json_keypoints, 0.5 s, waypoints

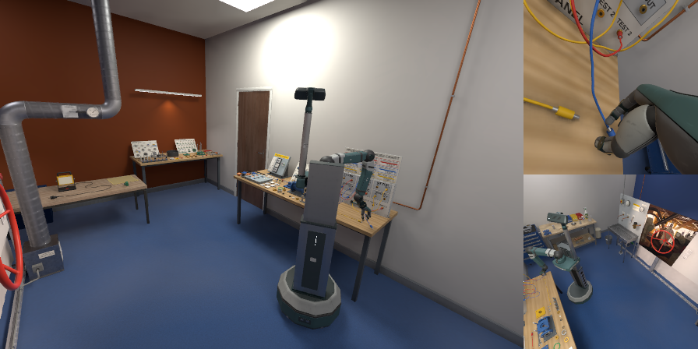R 238 -392 840, -11 -5 -99, 54 -84 -2, 13, tips 15 27 124, 15 67 126, 6 44 74. Base. Camera -1689 20 1711, 92 27 -28, 29 -95 5
{"arm": {"points": [251.4, -386.0, 959.6, 229.1, -377.9, 840.7, 247.1, -406.1, 840.1], "thumb": [15.0, 26.9, 124.4], "index": [15.4, 67.2, 125.7], "middle": [6.3, 43.5, 74.3]}, "base": [0.0, 0.0, 0.000]}

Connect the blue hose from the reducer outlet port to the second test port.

{"arm": {"points": [216.8, -425.8, 956.1, 222.7, -405.4, 836.9, 229.9, -437.9, 836.3], "thumb": [15.3, 26.5, 124.2], "index": [15.2, 67.4, 125.6], "middle": [6.3, 43.7, 74.1]}, "base": [0.2, 0.0, 0.000]}
